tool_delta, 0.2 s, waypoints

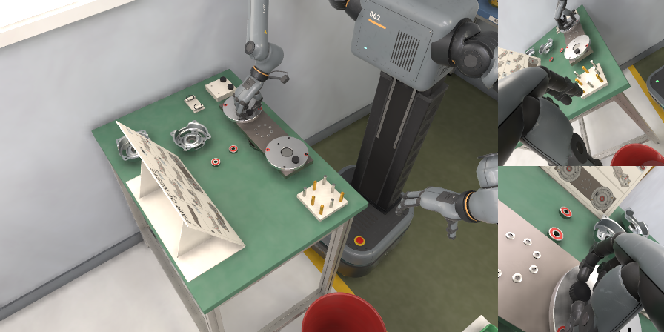R -30 1064 1086, 0 100 0, -82 0 -57, 13, tips 17 24 108, 25 63 109, 6 43 75, -13 40 66. L 405 882 536, 0 100 0, 68 0 -73, 96, tips 17 13 122, 29 -106 123, 6 -107 125, -18 -107 121. Base. Camera 1124, -2 78 62, 100 3 0

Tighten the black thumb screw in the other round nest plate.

R500499500500500525499t500500500i499497500m500500499r500500500 L500500500 B500500500
